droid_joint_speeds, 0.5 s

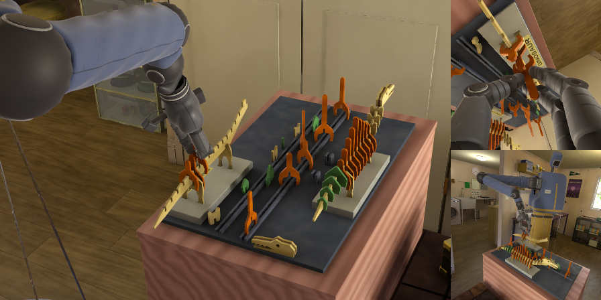R joints 92 76 -114 136 -51 -17 40, 534 -315 147, 26 30 -92, -22 95 24, 0, tips 0 -12 176, 15 14 178, -15 4 175. Torso joints 840. Base. Camera 284 -1552 927, 20 82 -53, 96 -27 -5

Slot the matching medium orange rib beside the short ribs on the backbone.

[-0.03, -0.01, -0.01, 0.00, 0.03, -0.05, -0.01, 1.00, 0.000, 0.000, 0.000, 0.000, 0.000, 0.000, 0.000, 0.000, 0.000, 0.000, 0.000, 0.000, 0.000]
